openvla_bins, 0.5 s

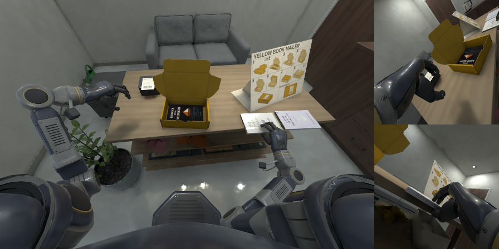R 398 25 652, -4 -42 91, -2 -91 -42, 18, tips 15 32 124, 23 64 125, 6 65 125, -10 40 66, -22 39 59. L -279 -97 535, 28 28 92, -61 79 -5, 52, tips 15 -13 124, 23 -80 125, 6 -80 125, -10 -40 66, -22 -39 60. Base. Head 0 54. Camera 552, 0 -58 -81

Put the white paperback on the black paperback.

128 126 127 128 128 128 0 129 134 126 127 123 127 128 123 127 128 128 125 128 129 125 128 128 128 128 128 128 138 128 128 128 128 128 128 128 128 128 128 128 128 128 128 128 128 128 128 128 128
